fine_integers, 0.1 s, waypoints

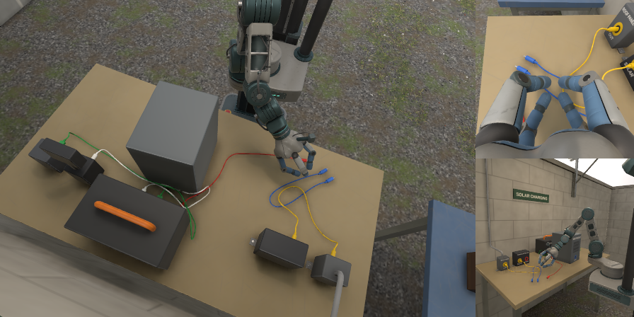R 511 249 86, 28 69 -67, 59 -68 -44, 24, tips 0 -22 158, 22 0 157, 0 22 158, -22 0 157. Base. Camera 937 54 922, -43 -4 -90, -27 96 9
51060,24919,8612,-23142,-6469,-6593,2441,0,-2175,15775,2160,0,15739,0,2167,15795,-2236,0,15747,0,0,0

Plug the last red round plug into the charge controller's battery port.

46090,24398,7303,-21221,-9422,-4341,2412,0,-2176,15772,2097,0,15735,0,2145,15803,-2293,0,15753,1,0,0
